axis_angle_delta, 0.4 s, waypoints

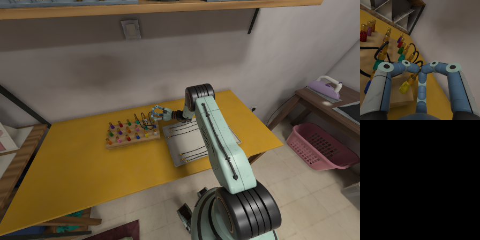R 645 0 107, 65 76 0, 76 -65 5, 4, tips 0 -10 132, 8 7 132, -4 8 131. Base. Head -34 49. Camera 37 166 713, 55 -37 -75, -56 -83 0

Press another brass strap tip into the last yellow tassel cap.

position: 0.0 0.0 -0.4; rotation: -0.28 0.96 -0.03 0.1; gripper: 0.0; thumb: 0.0 1.5 -1.0; index: -1.7 -1.2 -1.6; middle: 1.3 -1.4 -1.6
base: 0.0 0.0 0.0
head: 1.0 -0.1
